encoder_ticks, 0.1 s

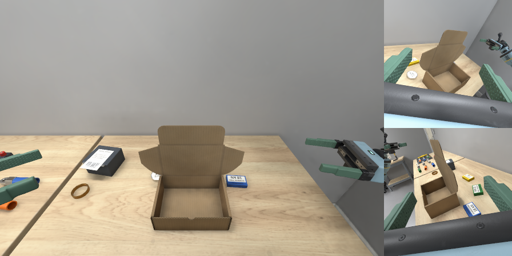R joints 41 54 2 91 -46 75 -64, 500 -352 253, 31 95 -7, 95 -31 -7, 110. L joints 17 38 40 138 -75 65 -14, 383 302 327, 64 -76 -7, -74 -65 17, 110. Torso joints 439. Base. Camera 183 -1 550, 83 0 -55, 0 -100 0
2513,2665,2069,3081,1527,2901,1316,110,2246,2483,2508,3618,1196,2792,1885,110,439,0,0,2048

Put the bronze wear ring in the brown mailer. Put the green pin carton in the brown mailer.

2516,2664,2067,3081,1525,2899,1318,110,2248,2484,2506,3613,1197,2793,1883,110,439,-3,-3,2061
